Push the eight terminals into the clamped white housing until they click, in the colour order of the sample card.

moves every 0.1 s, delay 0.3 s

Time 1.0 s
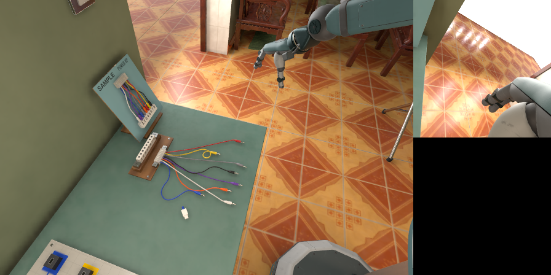C551 R548615407500600500451500587096t515488623i521606624m504606625e604522315

hold
B500500497
B500500490
B500500479
R501500501 B500500468
B500500458
B500500450
R500500500 B500500441
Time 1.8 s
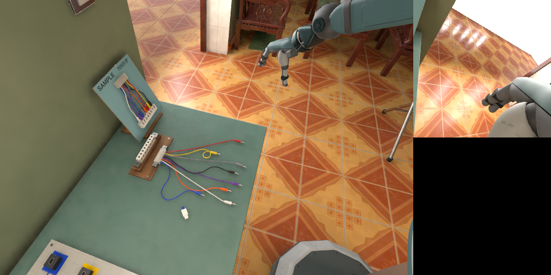C551 R554615410500600500455500589096t515488623i521606624m504606625e606522316

R501500500 B500500434
B500500427
B500500423
B500500418
B500500416
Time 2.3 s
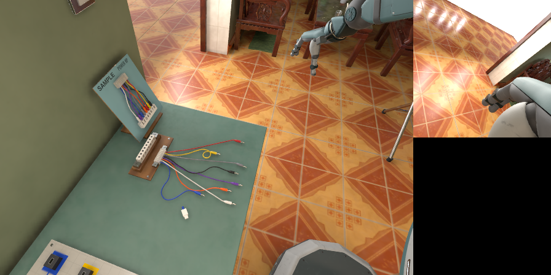C551 R585615425500600500474500596096t515488623i521606624m504606625e616522322

R501500500 B500500415
B500500416
B500500417
B500500420
B500500424
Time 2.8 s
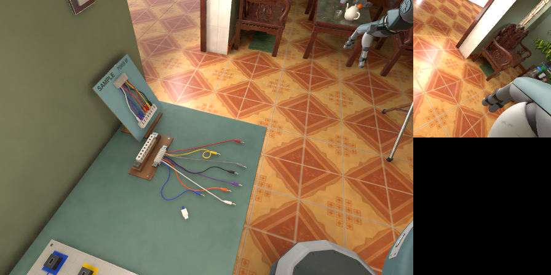C551 R634615435500600500503500600096t515488623i521606624m504606625e633522327

B500500431
R500500500 B500500438
B500500446
R499500500 B500500453
B500500463
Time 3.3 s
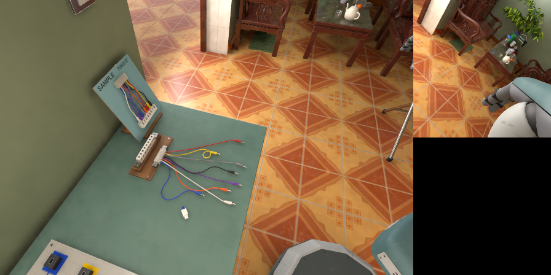C551 R676615432500600500528500596096t515488623i521606624m504606625e650522327

B500500473
R500499500 B500500485
R499499501 B501500494
B507500500
B517500501
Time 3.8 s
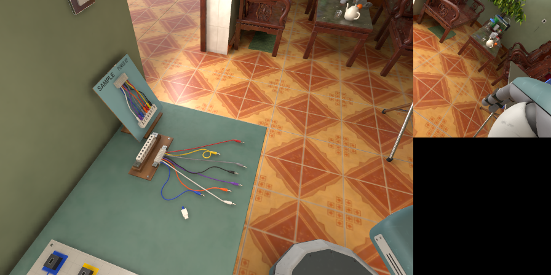C551 R702615424500600500543500590096t515488623i521606624m504606625e659522325

R500501501 B528500501
B539500500
B548500500
B556500500
B562500500
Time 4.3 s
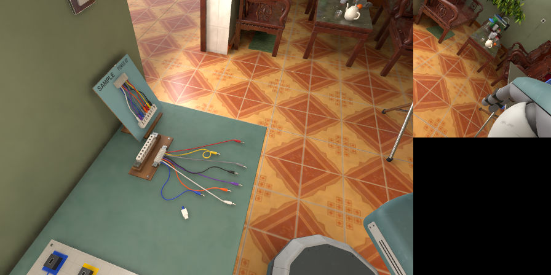C551 R701615432500600500543500590096t515488623i521606624m504606625e659522331

B567500500
B570500499
B571500499
B571500500
B568500500
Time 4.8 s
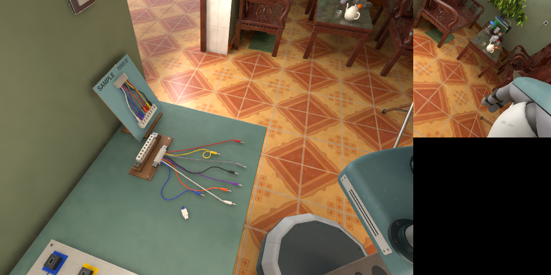C551 R696615462500600500543500590096t515488623i521606624m504606625e655522360

B564500500
B558500500
B551500500
B541500500
B531500500
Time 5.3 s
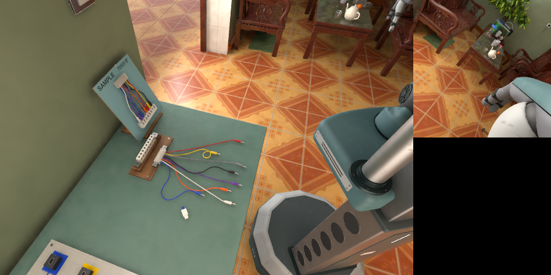C551 R691615497500600500543500590096t515488623i521606624m504606625e649522395

B521500500
B510500500
B502500504
B499500512
B500500523
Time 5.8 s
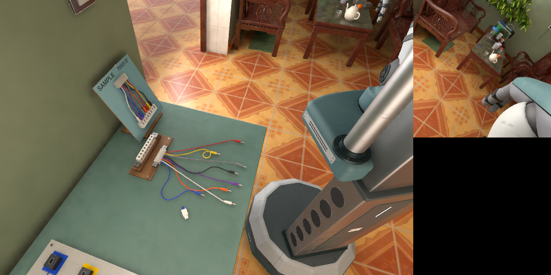C551 R689615514500600500543500590096t515488623i521606624m504606625e646522415

R499501501 B500500533
R499501501 B500500543
B500500552
R499499500 B500500560
B500500567
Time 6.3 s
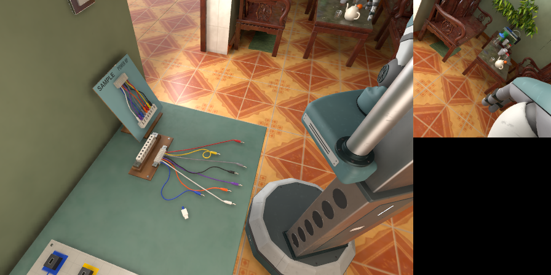C551 R680615518500600500538500592096t515488623i521606624m504606625e643522416

B500500573
B500500578
R499500500 B500500581
B500500584
B500500585
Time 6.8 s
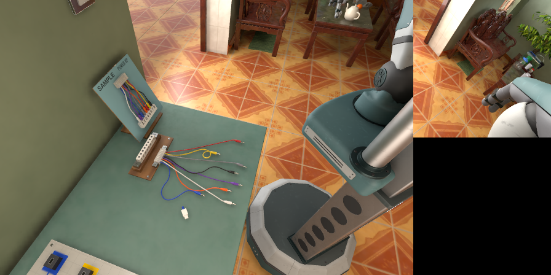C551 R643615525499600500517500599096t515488623i521606624m504606625e629522418

B500500585
B500500582
B500500579
B500500575
R500500500 B500500570
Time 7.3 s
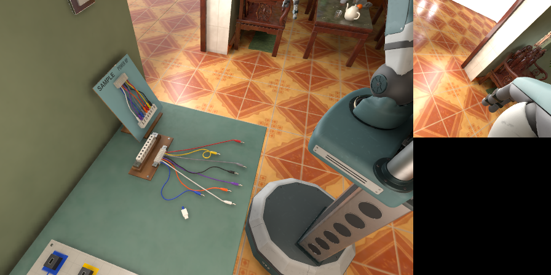C551 R587615521499600500484500599096t515488623i521606624m504606625e611522416

B500500563
B500500555
R501500500 B500500546
B500500537
B500500527
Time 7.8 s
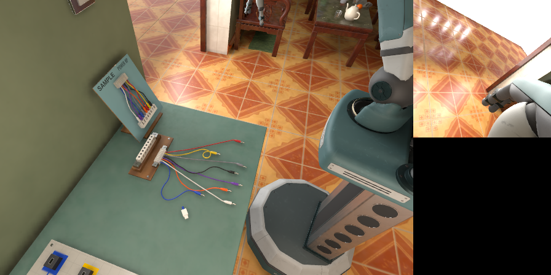C551 R551615507500600500462500592096t515488623i521606624m504606625e596522410

R500500500 B500500517
R501500501
hold
hold
hold
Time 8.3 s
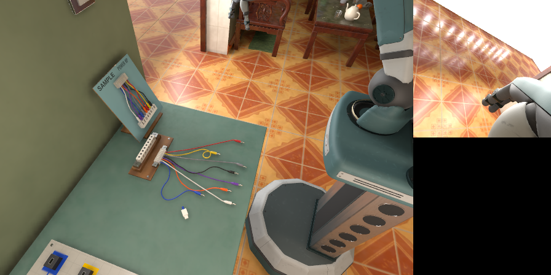C551 R533615496500600500450500587096t515488623i521606624m504606625e590522405

hold
Rm500498500
Ri498500500m500481499
Ri496500500m500456485
Ri495500500m501445462
Rm502459456
Ri498500500m502483469
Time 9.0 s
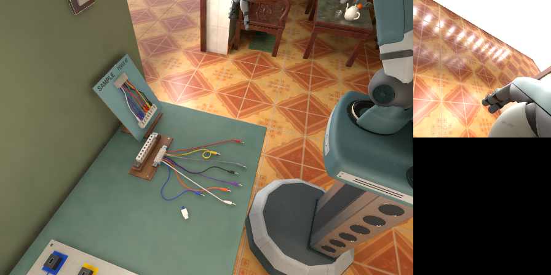C551 R533615497500600500451500587096t515488623i521606624m504605625e590522405

Rm501496487
Rm500499494
Rt500501500i500499500m500500495
R497501494499500500500t500511501i500489501m500500497
R494502485497501501500t500514501i500488501
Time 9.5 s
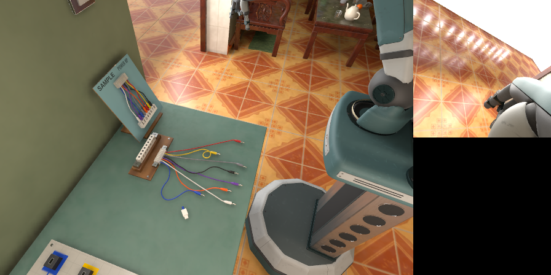C551 R533615497500600500451500587072t515488623i516605624m506544579e590522405

R490504474495502502500t500513499i499485495
R487505466494503503500t500511493i500486488
R483506459493503503500t500513485i500487483
R481507454492503503500t500511485i501490488
R479508450491503503500t501511489i501490494
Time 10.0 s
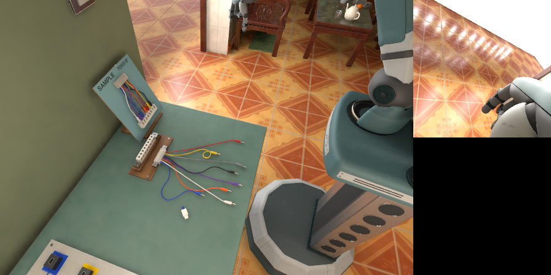C551 R531616491498600496452503588051t515501624i515591624m506544575e590521403

R478508448490503502500t501511495i501490499
R478508448490503502500t501510498i501490500
R478508448491503502500t501510499i500495500
R477508447491503501500t500502500i500499499
R477508447491502500500t500502498i501493497m500500498
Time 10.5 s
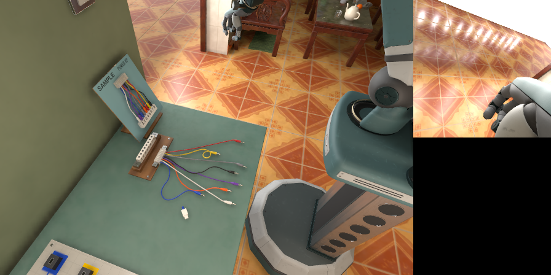C551 R521619467492598482456512589023t516520607i517571608m506544575e589517395

R477508447491502499500t500499500i500498500m500500499
R477507447491502499500t501502500m500500501
R477508446492502499500t501504499i501496499m500500501
R477508446492501499500t501512495i502488494m500500497
R477508446493501498500t500503499i500497499m500500499
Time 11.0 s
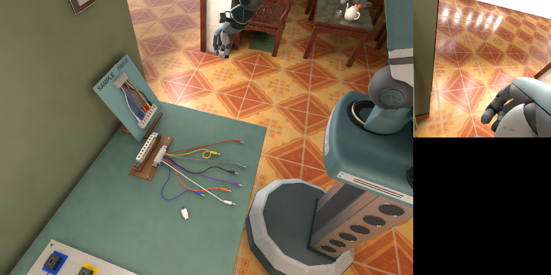C551 R510624441490594468460526588011t517527606i518563606m506544573e585516388

R478508446493501497500t500498502i499505503m500500501
R478508447493502497500
R478508446493502497500i499505502
R478508446494502497500
R478508446494502496500t500499500
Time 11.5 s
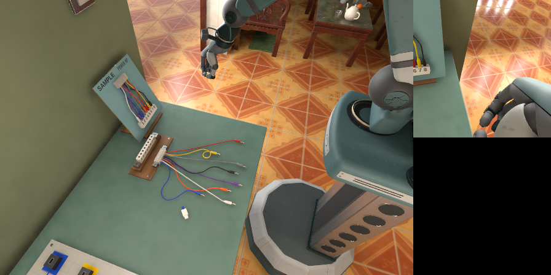C551 R499627416491590456463537585001t518534604i519557605m506543572e579517382

R477507446495502496500
R477508446495502495500
R478508447496502495500
R479507448497502495500
R482506453497502496500
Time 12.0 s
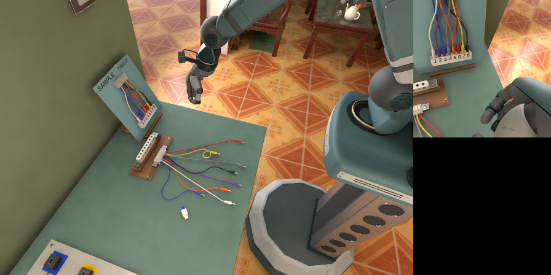C551 R487631387495584446469550581009t518530606i518564608m506544574e570520375

R485506460498503497500
R490504474499502498500
R495501488
hold
R501500500500500500500
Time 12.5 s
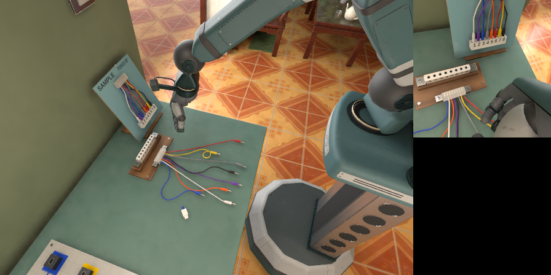C551 R477635364500581442476556579009t518530606i518564608m506544574e560527367

hold
R503500498500502499500
R506499495499505497500
R511499491499507494500
R514500488499509492500
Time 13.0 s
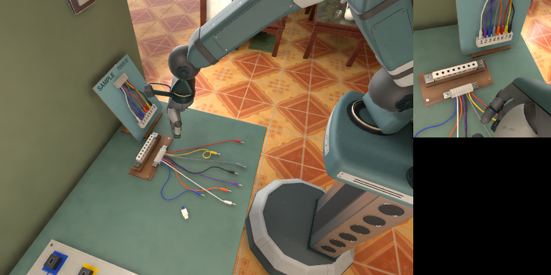C551 R475636359500581441478557579009t518530606i518564608m506544574e559528365

R517500486499511490500
R520499484500513488500
R522499482501514487500
R522500481502515487500
R522502480504515487500
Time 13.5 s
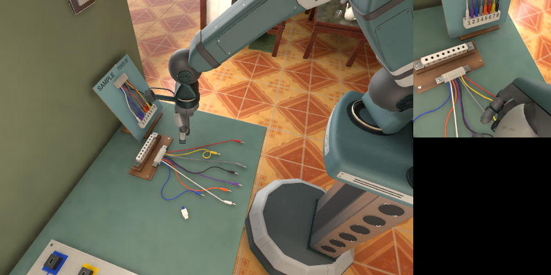C551 R482635353501580440498560580009t518530606i518564608m506544574e559527363

R522504480505514487500
R523508480506513488500
R524513481507513488500
R524519481508512488500
R523523480509512488500
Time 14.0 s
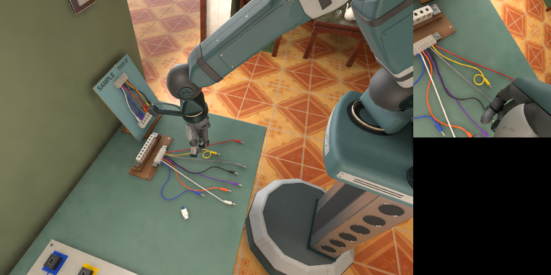C551 R493636343504583444532552579009t518530606i518564608m506544574e559528358

R523526480511511489500
R522528481512511489500
R520528483512510490500
R517526486512509492500
R514523489511508493500
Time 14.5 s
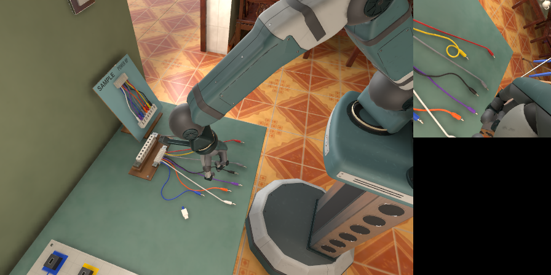C551 R506648332510590457558530576009t518530606i518564608m506544574e554534349

R512520491510507494500
R509518492509506495500
R507517494508505496500
R506514495506504497500
R504510497505503498500
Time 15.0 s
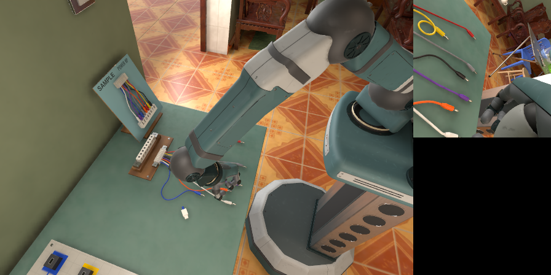C551 R514660326518595473571506570009t518530606i518564608m506544574e547545340

R503506498503502499500
hold
hold
R499501501
R497505501
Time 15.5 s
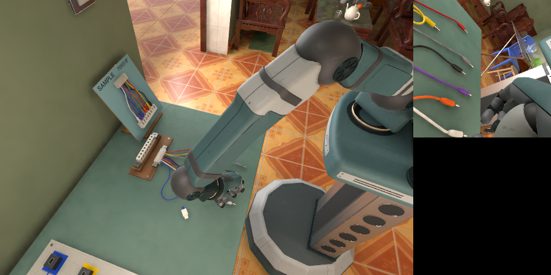C551 R516666324521596482575496566009t518530606i518564608m506544574e544552336

R495510502500501500500
R495514502
R497517501
R499515500
R500513500
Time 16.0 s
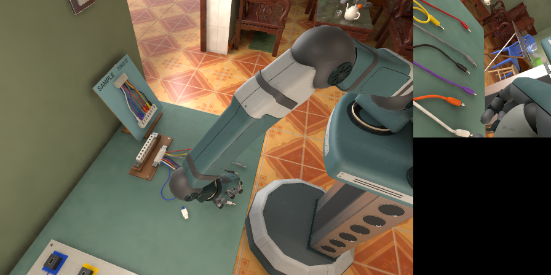C551 R515669325521596481576496565009t518530606i518564608m506544574e543554336

R500509501
R500507501
hold
R500501500
hold
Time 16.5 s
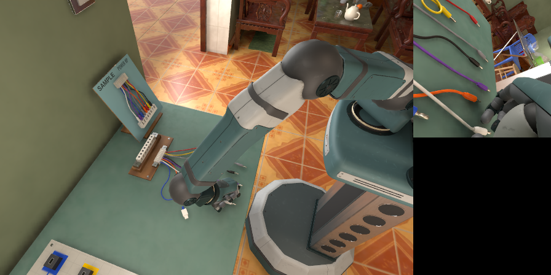C551 R514675325521596481576496565009t518530606i518564608m506544574e541560335

hold
R500502500
R500503500
hold
hold
Rt500505500i501495500
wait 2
Rt500502501i500496501
Ri500496501
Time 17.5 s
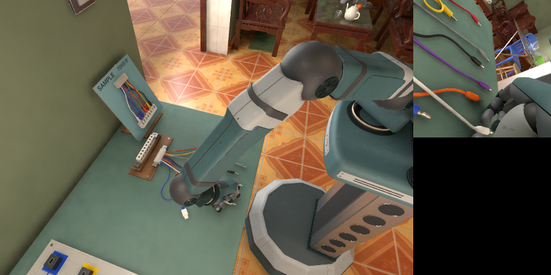C551 R514676325520596481576497565006t517532606i518562607m506544574e541561335

Rt500497501i500496501
Rt500496500
Rt500500499i500499500
Rt501504499i501498499m500500497
Rt501506498i501496498
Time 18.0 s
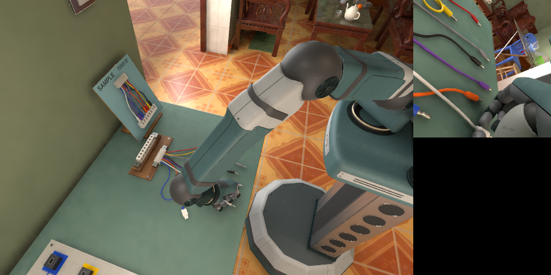C551 R514676325520596481576497565001t517534606i519557607m506543574e541561335

Rm500500497
Rt500504499m500500497
Rm500500497
Ri500496499m500500497
Rt500504499m500500497
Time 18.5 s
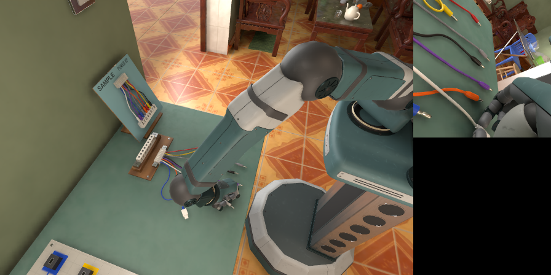C551 R514676325520596481576497565000t518536605i519556606m506544571e541561335

Rm500500497
hold
Ri501495498m500500497
hold
hold
R499500500t500507497i501492496m500501499
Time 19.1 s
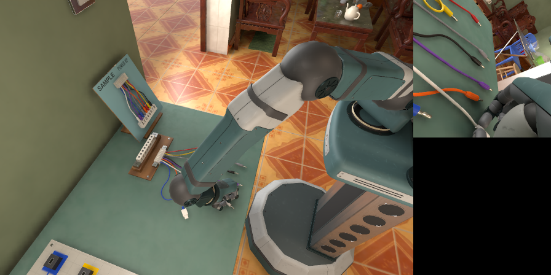C551 R514676325520596481576497565000t518536605i519556607m506544565e541561335

R499497501t501508496i502491495
R498494502t501509496
R498490503499501501500t500506498i501493497
R496487504t500503499i500496498m500501499
R495485505498501502500
R494484507498501503500
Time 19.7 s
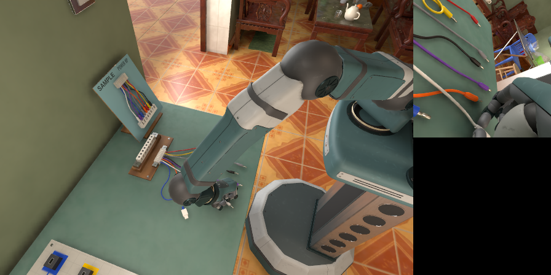C551 R514675325520596481576497565000t518536606i520555607m506545563e541560335

R494483509497501504500i500496497
R493482513496501505500
R494482516495501507500
R494483518494501508500
R495484519494501509500
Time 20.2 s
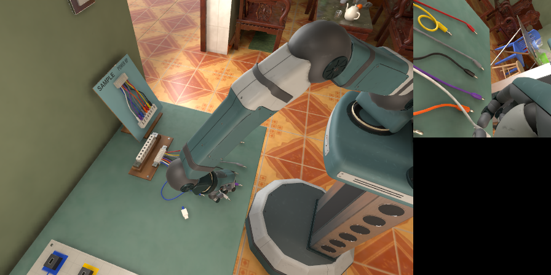C551 R511667328515596477577503563000t518536606i519555608m506546562e543553339

R495485520495501510500
R495485522495501511500
R496486523495501513500
R496487525495500514500
R495488526495500515500
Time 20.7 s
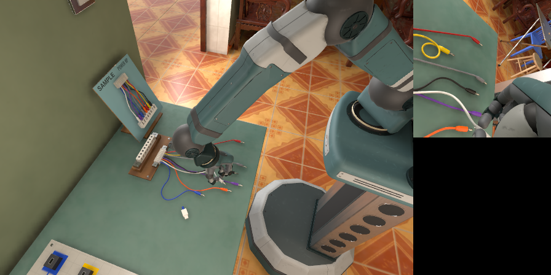C551 R508660336502595469577518561000t518536606i519555607m506546562e549540348

R494489527496500516500
R494490527496499517500t500505498i501495498
R493490527497499518500
R491491527498498519500t500506497i501494497
R490492527500498519500t500505498i501495497
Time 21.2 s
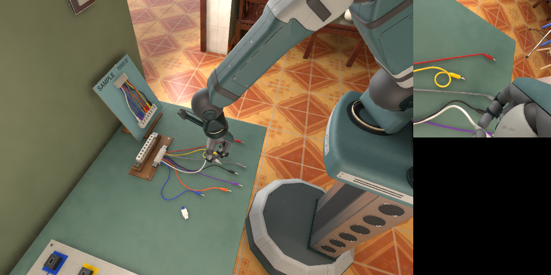C551 R504652351477588460569544557000t518536606i519555607m506546562e559528358

R489493527501497520500t500506497i501494496
R488494527502497520500t500507497i501493496
R488495527503498520500t501508496i502492495
R488496528504498520500t501509495i502491494
R488496527506497519500t501510495i502490494
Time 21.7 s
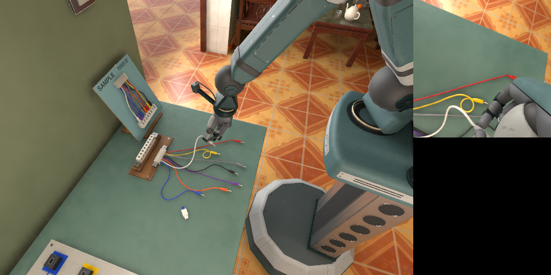C551 R498647365451575456548565559000t518536606i519555608m506546562e569520366

R487496525507497519500
R487497523507497519500
R486498521508496518500
R485499519509496518500
R485500517509496517500
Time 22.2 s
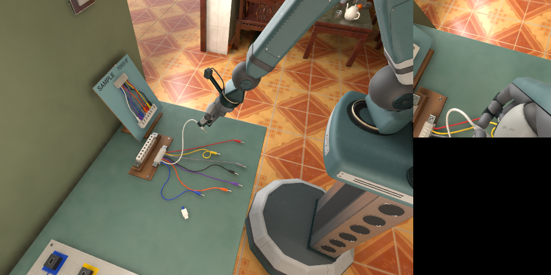C551 R492644377432560458523572566000t518536606i519555608m506546562e571519371

R485500512509496516500
R486500508508496514500
R488500505507497511500
R490501503505498508500t500507497i501493496
R494501502503499505500t500504498i501495497
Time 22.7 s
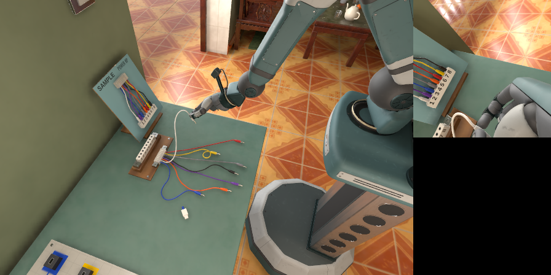C551 R483643386418541461494562578000t518536606i519555608m506546562e564525375

hold
R500499500
hold
hold
hold
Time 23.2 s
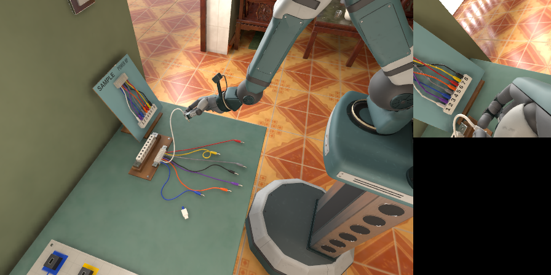C551 R479643388415534461484554582000t517536607i519555608m506546562e559529377

R497500499501499502500
R494500498503498504500
R491501497505497507500
R488501496505496508500
R485502494506496510500
R482502492508495511500
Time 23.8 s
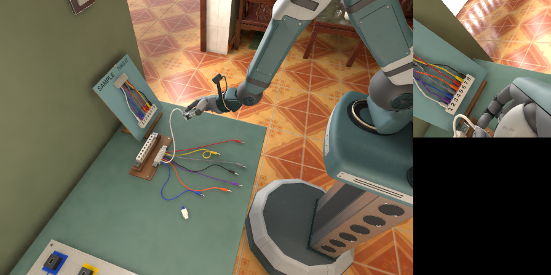C551 R478643387414532460481552583000t517536606i519555608m506546562e558530376

R479502489509494513500
R476502487509494514500
R474504485509494515500
R471506482510494515500t500506497i501494496
R468507478509494514500t500505498
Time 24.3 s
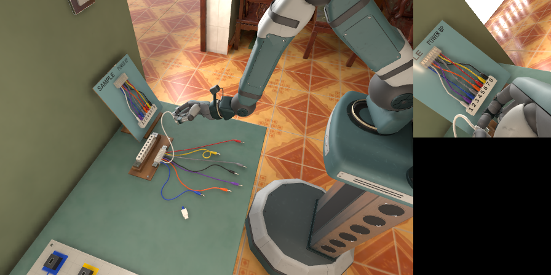C551 R469643384413523456466536587000t518536606i519555608m506546562e549539376

R466508476508494512500t500506497
R468510475506494510500i501493495
R471513477505495508500t501508496i502492495
R476515480503496506500t501509495i502491494
R481515482502497504500t501510495i502490494
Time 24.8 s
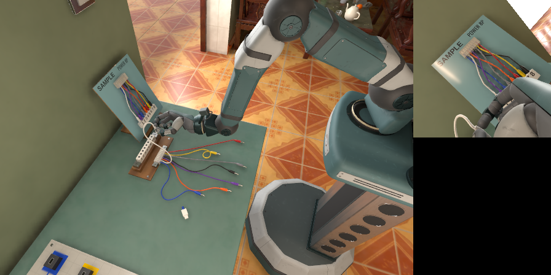C551 R453646374414509449450512586000t517536606i519555608m506546562e538556373

R485513485501497502500
R487511487501498501500t501508496i502491495
R490509490501498501500t500505497i501494496
R493507493t500504498i500495497
R496504497
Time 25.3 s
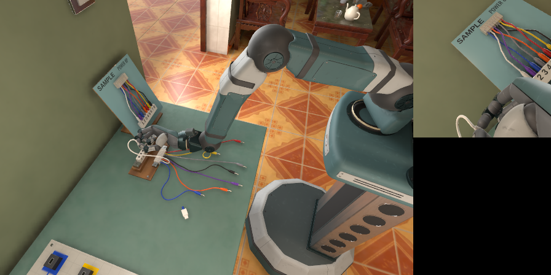C551 R442652364417504444444501583000t518537606i519555608m506546562e532570368

R499501499
hold
hold
R501502502495500499500
R503504503492501498500
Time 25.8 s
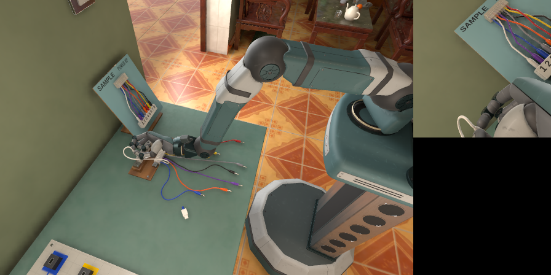C551 R438656360418504442442500582000t517536606i520554608m506546562e531575366

R503505503493501498500
R501504501
R501503500
R503502500
R504501500
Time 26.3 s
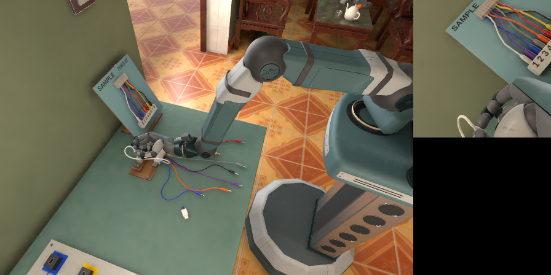C551 R439657361418501443443507582000t517536606i520554608m506546562e531575366

R503501500501500500500
R502502500505500500500
R501503501508500500500
R500503501506500500500t501506497i500495497
Rt500507497i500494497
